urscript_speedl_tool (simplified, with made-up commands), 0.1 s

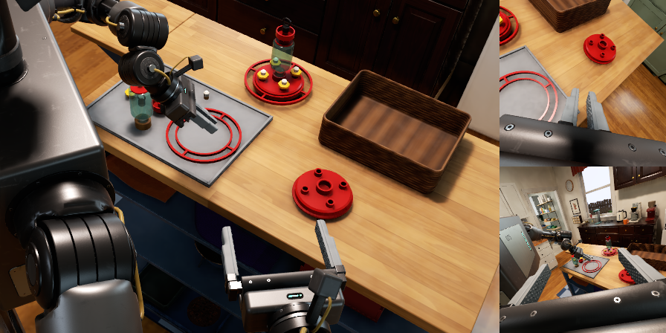R 77 608 434, -15 7 99, 99 1 15, 110. L -19 922 950, 69 72 2, 11 -7 -99, 14. Camera 1985, 5 74 67, 100 -7 0

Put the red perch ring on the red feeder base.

right: speedl(in_tool([0.000, 0.000, 0.000, 0.00, 0.00, 0.00]), a=5)
right: rq_move(0)
left: speedl(in_tool([-0.128, -0.083, 0.121, 0.30, -0.04, -0.10]), a=5)
left: rq_move(222)
